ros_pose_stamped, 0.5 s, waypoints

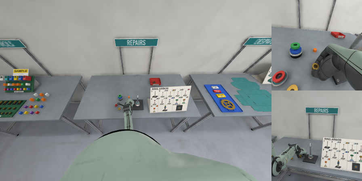R 653 -91 21, 33 26 -91, 65 -76 2, 10, tips 20 36 149, 21 77 150, 8 53 88, -13 48 78. Base. Head -18 51. Camera 102 -24 954, 60 -20 -78, -31 -95 0
pose: {position: {x: 0.6527, y: -0.0912, z: 0.0208}, orientation: {x: -0.915, y: -0.341, z: -0.205, w: 0.064}}
gripper: {position: 0.0101}
thumb: {thumb_x: 0.0196, thumb_y: 0.0357, thumb_z: 0.1487}
index: {index_x: 0.0207, index_y: 0.0772, index_z: 0.1502}
middle: {middle_x: 0.0082, middle_y: 0.0526, middle_z: 0.0881}
ring: {ring_x: -0.0135, ring_y: 0.0485, ring_z: 0.0781}
base: {forward: 0.0000, left: 0.0000, turn_left: 0.000}
head: {pan: -0.317, tilt: 0.890}

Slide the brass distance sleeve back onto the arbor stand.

pose: {position: {x: 0.6521, y: -0.0932, z: 0.0585}, orientation: {x: -0.915, y: -0.341, z: -0.205, w: 0.064}}
gripper: {position: 0.0000}
thumb: {thumb_x: 0.0205, thumb_y: 0.0489, thumb_z: 0.1455}
index: {index_x: 0.0229, index_y: 0.0639, index_z: 0.1471}
middle: {middle_x: 0.0083, middle_y: 0.0521, middle_z: 0.0805}
ring: {ring_x: -0.0135, ring_y: 0.0490, ring_z: 0.0718}
base: {forward: -0.0001, left: 0.0000, turn_left: 0.000}
